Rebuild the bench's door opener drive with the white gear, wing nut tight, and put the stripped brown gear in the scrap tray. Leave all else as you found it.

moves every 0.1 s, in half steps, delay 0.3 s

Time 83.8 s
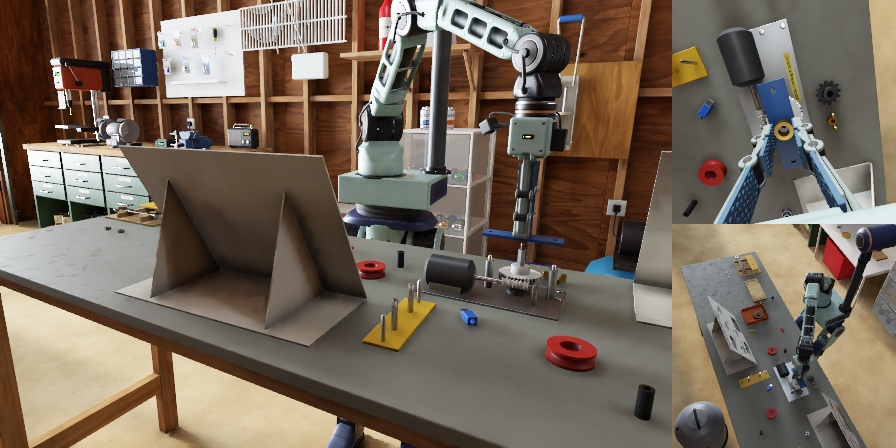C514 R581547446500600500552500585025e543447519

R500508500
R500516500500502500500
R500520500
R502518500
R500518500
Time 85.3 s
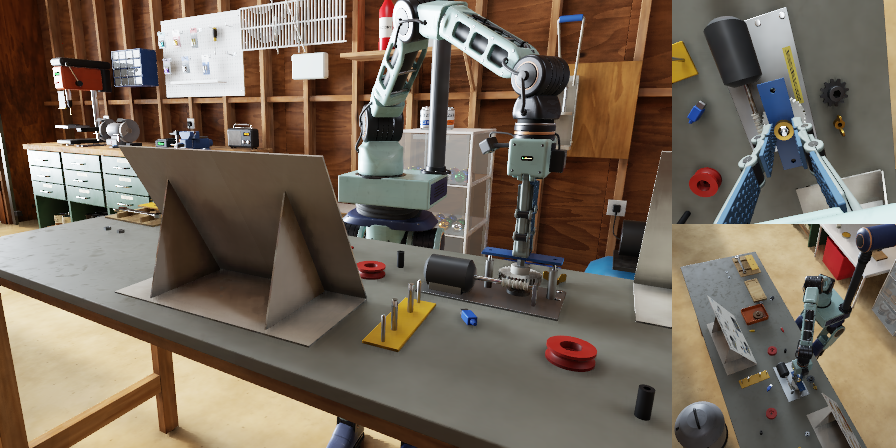C514 R581556446500600500553500585025e544450517

R500510498500500500500
hold
hold
R498502500500500500513
hold
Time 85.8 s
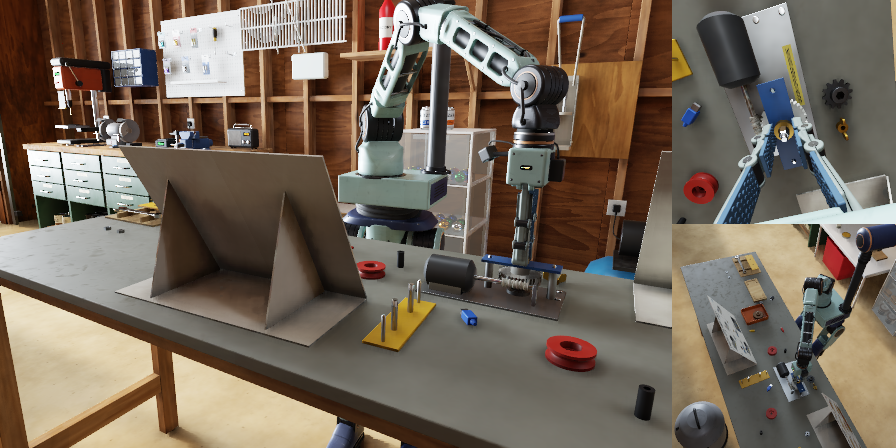C514 R581559446500600500553500585025e544451516

hold
R500500500
hold
hold
R502494500
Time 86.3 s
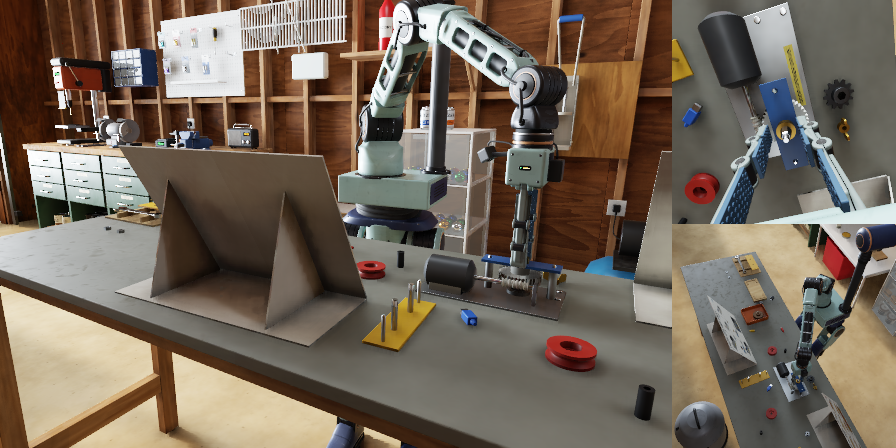C514 R581559445500600500553500585038e544451516

R502482500
R500468500
R500460500
R503460510500500500508
R511462525
R523470549
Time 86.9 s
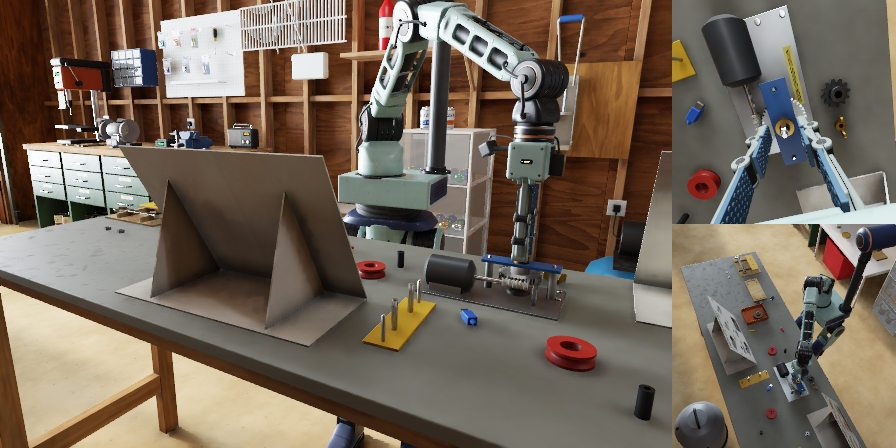C514 R581554445500600500553500585038e544449517

R536484574
R541508587
R535536580
R524558555
R511568525
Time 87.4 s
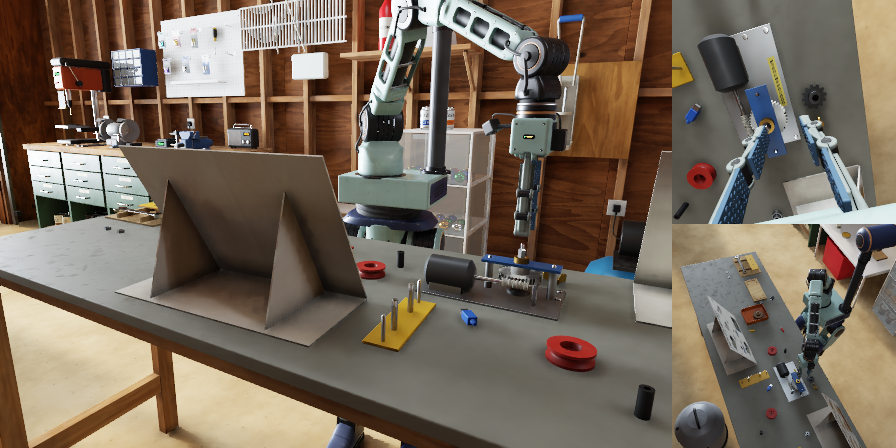C514 R587547458500600499553500585046e545440527

R503560506
R500546502
R500526500
hold
hold
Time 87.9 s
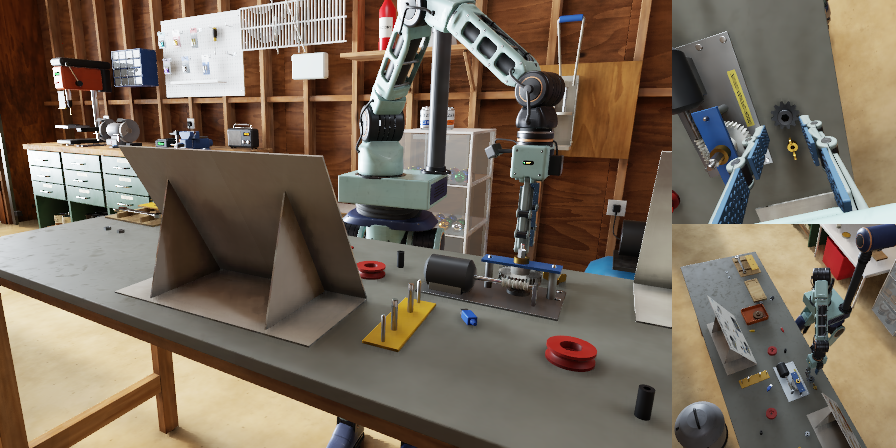C514 R591562468500600500553500585046e548442525

hold
hold
R500516500
R500530502500498500500
R500536502
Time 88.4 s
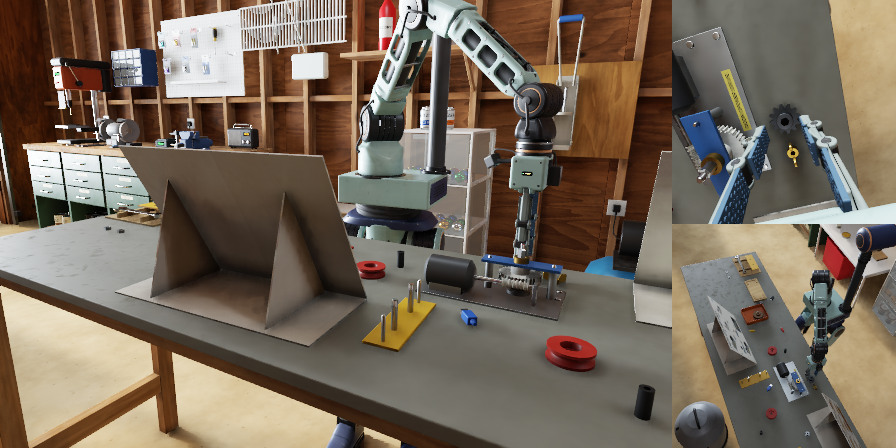C514 R591564468500600500553500585046e548443525

R500532500
R500524500
R502514500
hold
R500502500
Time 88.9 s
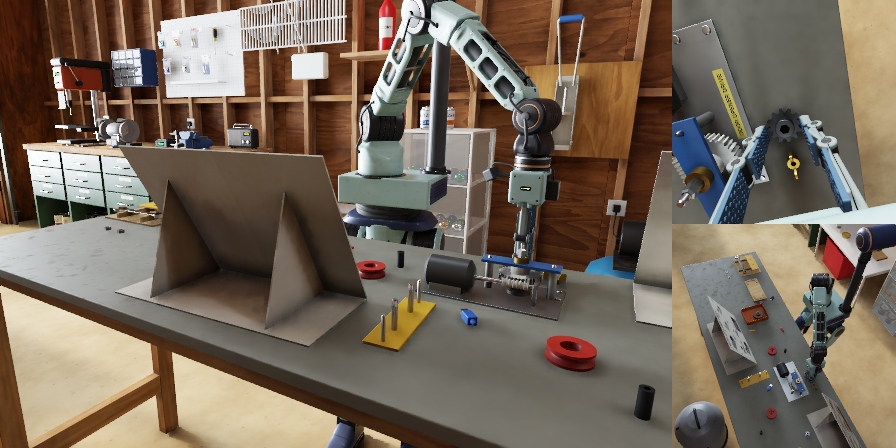C514 R591572468500600500552500585046e550446521

R500500500500500500460
R500500500500500500460
R500500500500500500460
R500500500500500500464
hold
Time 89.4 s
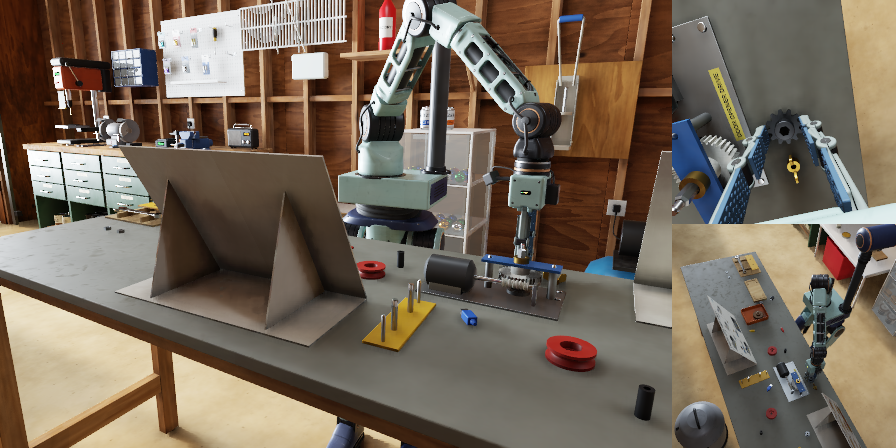C514 R591573468500600500552500585036e550447521

hold
hold
hold
R500482500
R500460500
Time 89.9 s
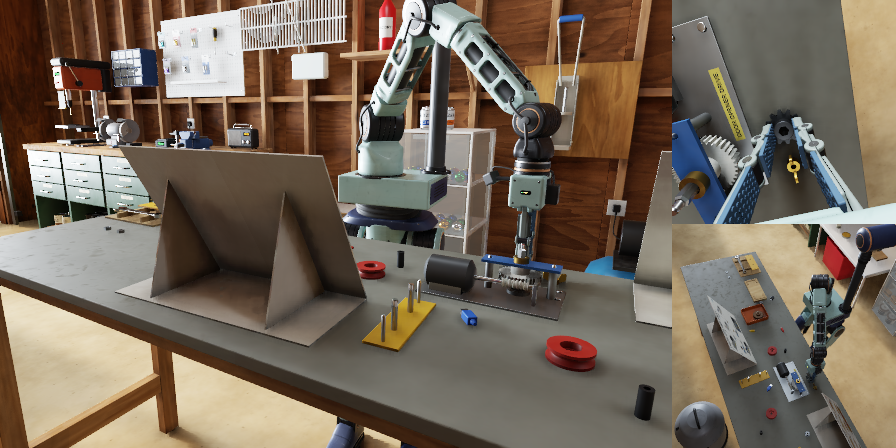C514 R591573468500600500552500585026e550447521

R500434500
R498416498
R495402489
R489406475
R474434443
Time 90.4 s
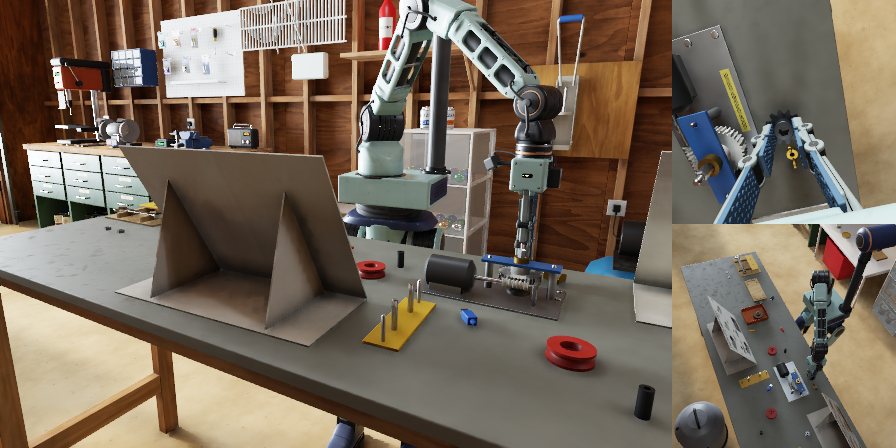C514 R591560468500600500552500585026e548441526

R463468417
R463494415
R468504428
R477510453
R487512472
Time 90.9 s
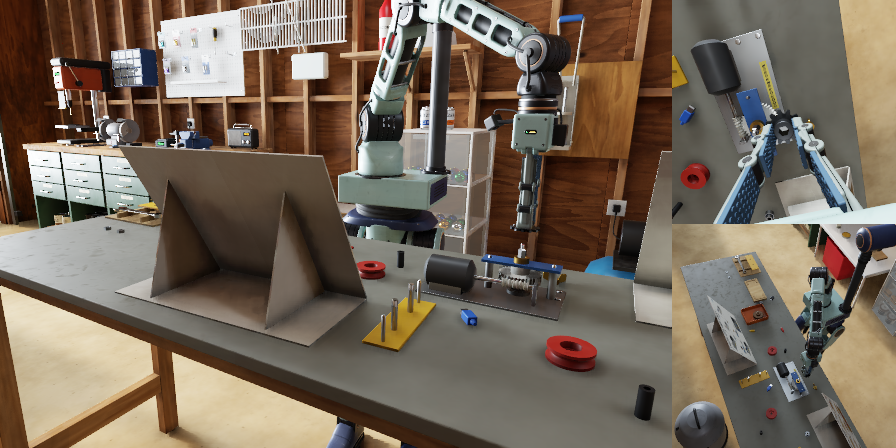C514 R584545453500600501552499585026e544443523

R495508489
hold
hold
R500498500
hold
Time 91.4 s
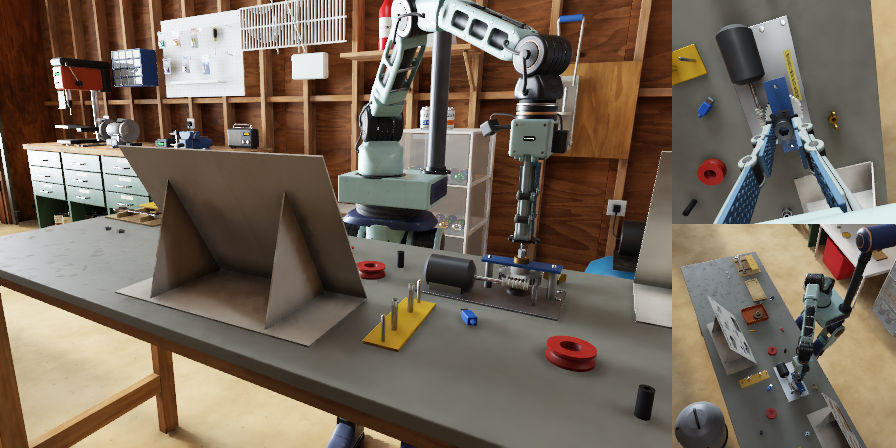C514 R581547446500600500552500585026e543447519

hold
hold
R502500500
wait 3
R500508500
R500516500
R500520500
R500518500
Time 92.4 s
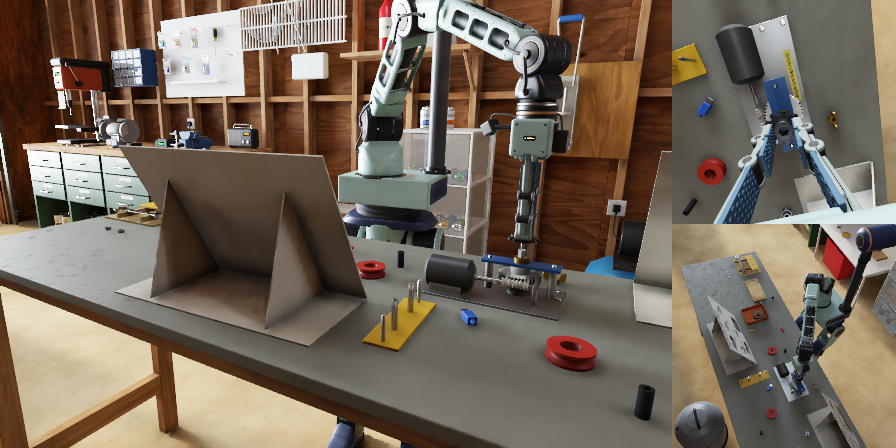C514 R581547446500600500552500585026e543448519

R500518500
R500518500
R500518500
R500516500
hold
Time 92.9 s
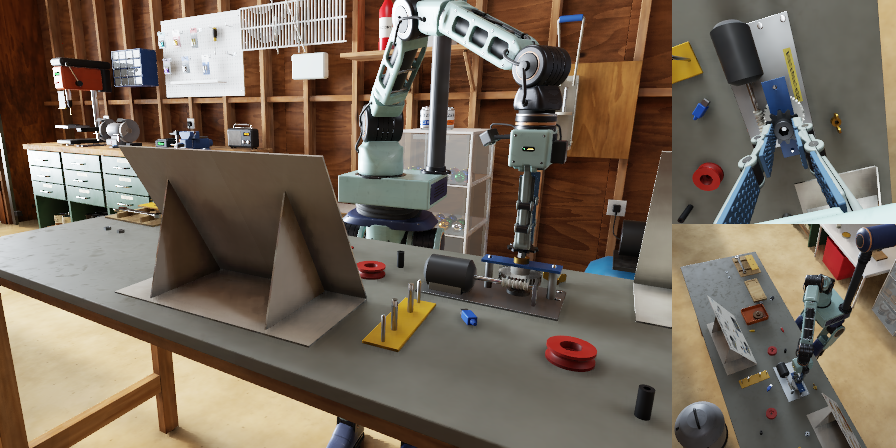C514 R581552446500600500552500585026e544449517

hold
hold
R500502500500498500513
hold
hold
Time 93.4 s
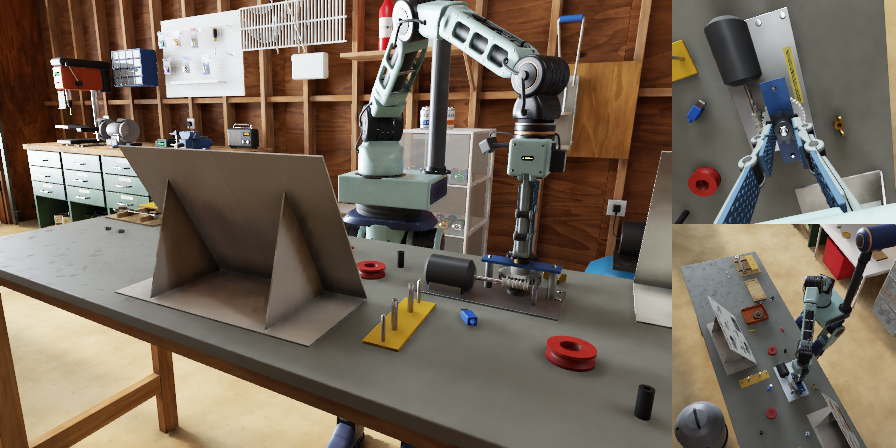C514 R581555446500600500552500585026e544450517

hold
R500490500
R500476500
R510464505500500500503
R527462515
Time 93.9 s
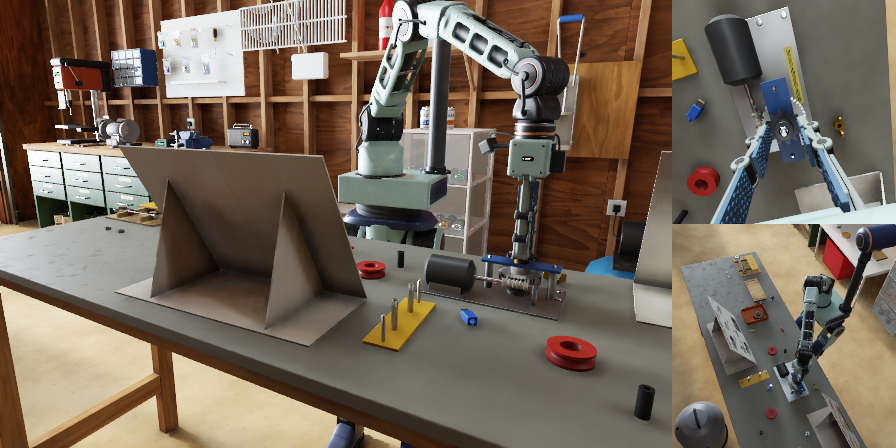C514 R581555446500600500551500586039e544450517

R553470532
R577484549500500500500
R587508554
R579538549
R555562534
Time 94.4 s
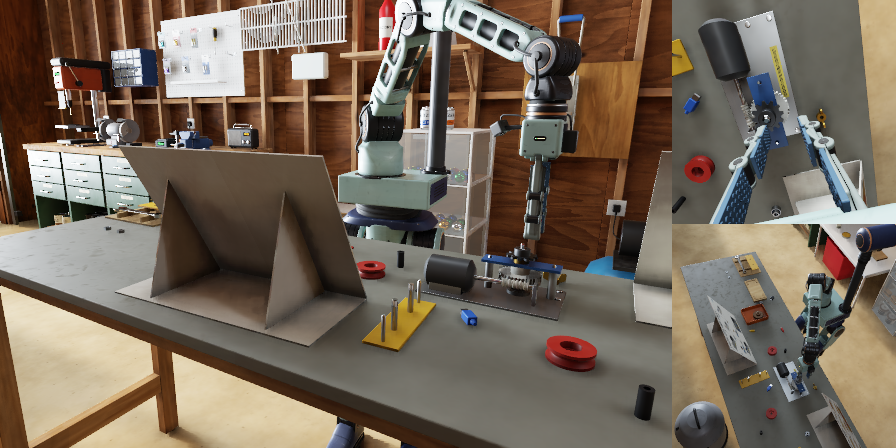C514 R592547452500600500552500586042e548446521

R526570517
R508564505
R500548500
R500528500
R500512500
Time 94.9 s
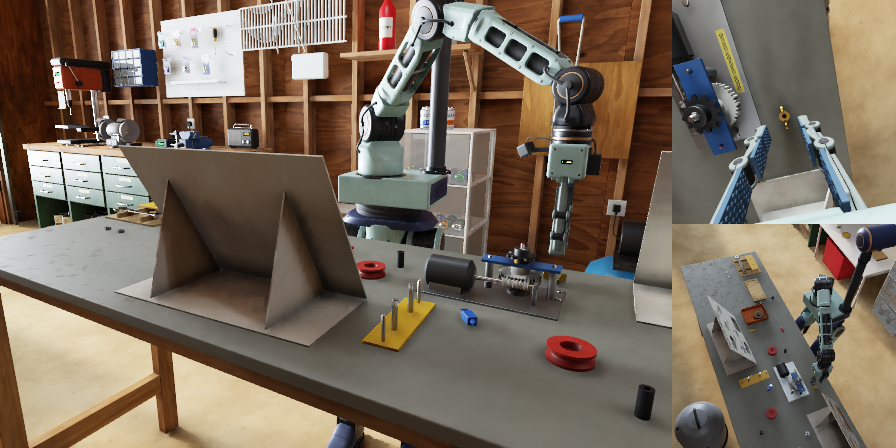C514 R604562460500600500552500586042e556450520

hold
hold
hold
R498514500500498500500
R498530500
R500538500500498500500
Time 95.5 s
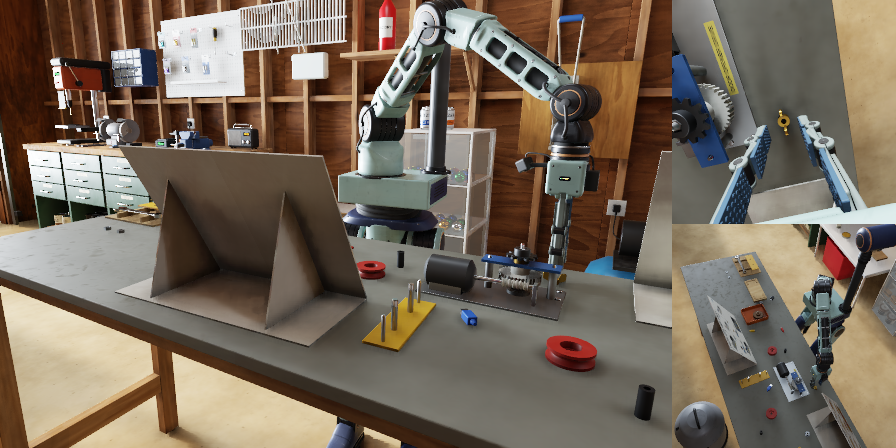C514 R604565460500600500552500586042e556452519

R502532500500498500500
R500522500
R498514500
R500506500
hold
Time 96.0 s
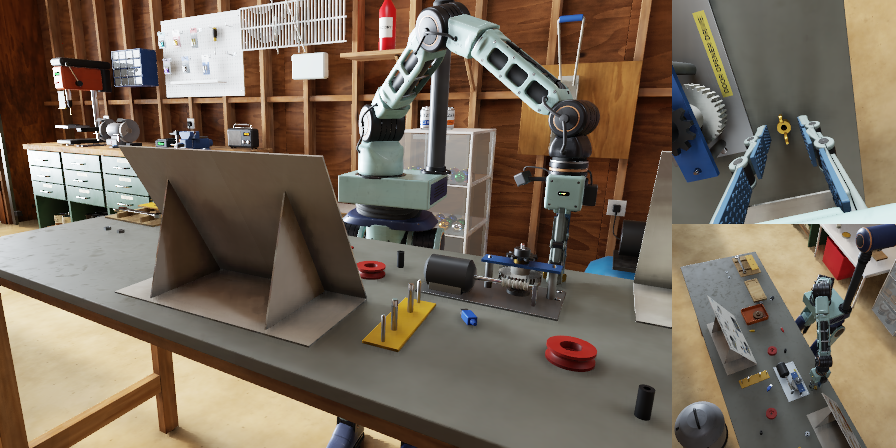C514 R604573459500600500550500587042e557455516

R500500500500498500460
R500500500500498500460
R500500500500500500460
hold
hold
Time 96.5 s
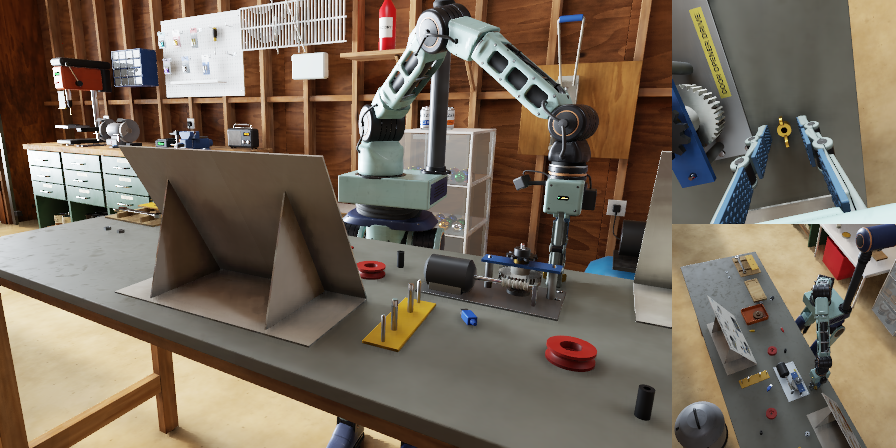C514 R604574460500600500549500587030e557456516

hold
hold
hold
R500484500
R500466500
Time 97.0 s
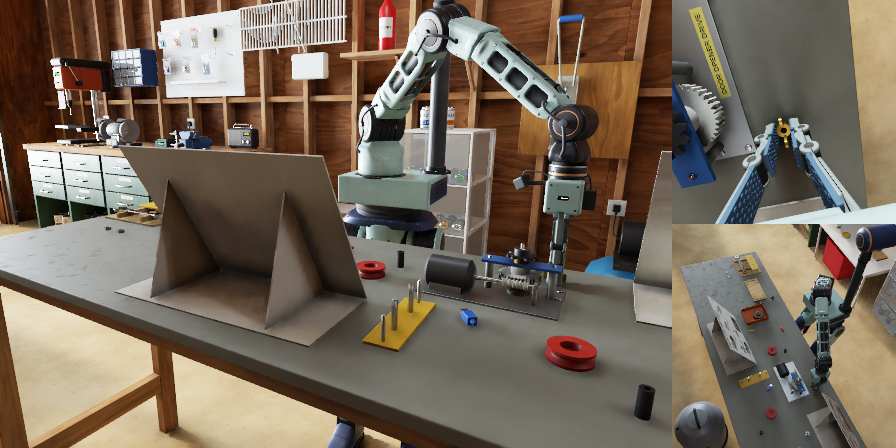C514 R604574460500600500550500587018e557456516

R500446500
R498430500500502500500
R498416498
R492414495
R472426483502502500500
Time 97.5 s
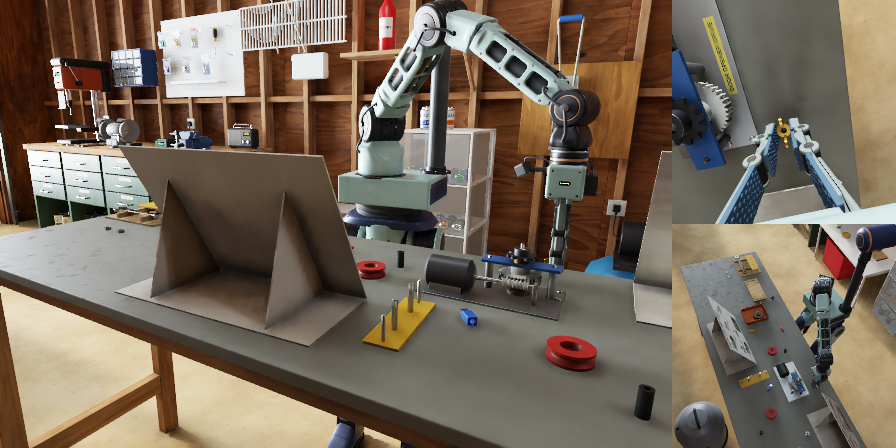C514 R604563459500600499550500587018e555451519

R449448470
R430472458
R427490454500502500500
R434502459
R447506466
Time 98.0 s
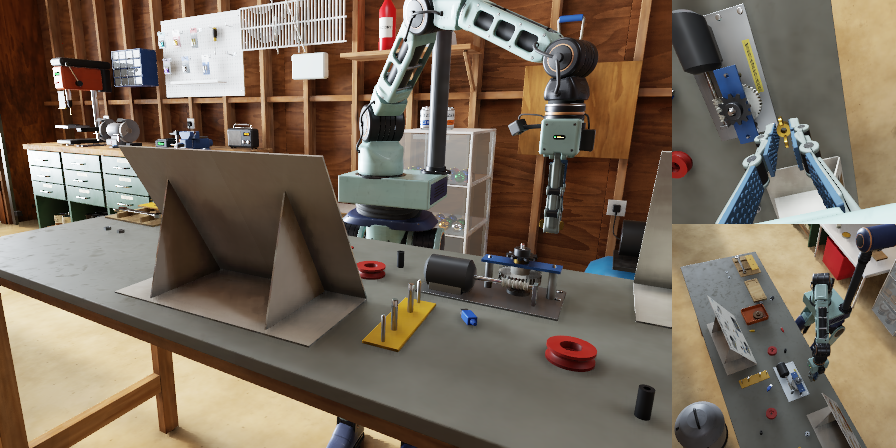C514 R594546454500600500551500586018e549445522

R466510478
R479510488
R490506495
hold
hold
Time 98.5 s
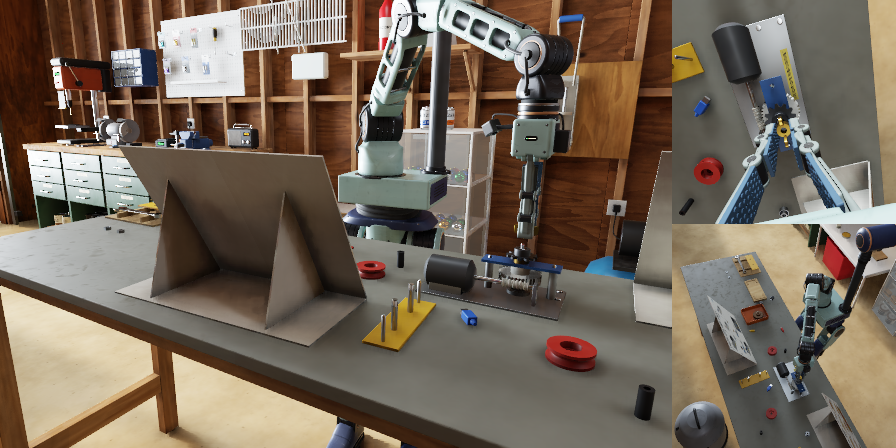C514 R582548446500600500552500586018e543448519

R502506500
R500512500
R500516500
R500514500
R500510500
hold
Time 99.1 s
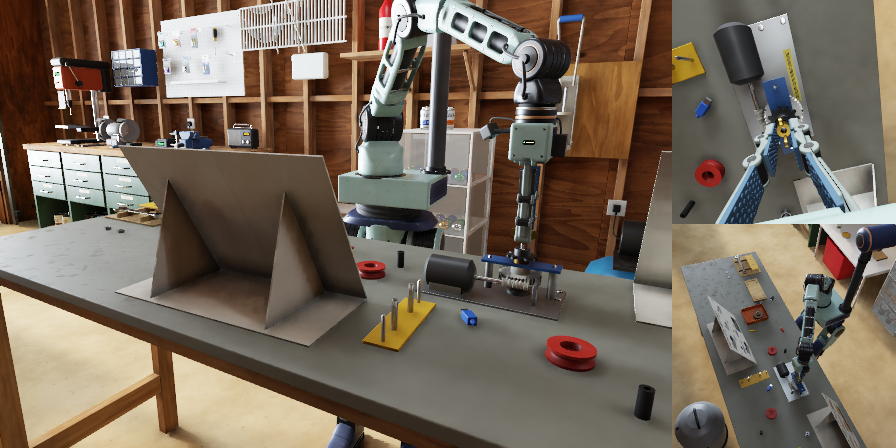C514 R581550446500600500552500586018e543448518

hold
R500504500500546500500
R500504500500592500500
R500504500500610500500
R500504500500612500500
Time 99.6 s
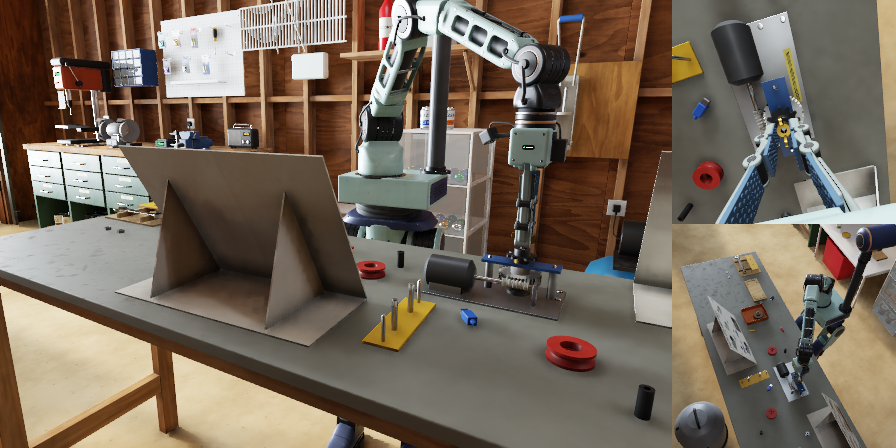C514 R581551446500600500562500578018e544448518

R500504500500612500500
R500504500500612500500
R500504500500612500500
R500504500500612500500
R502504500500612500500
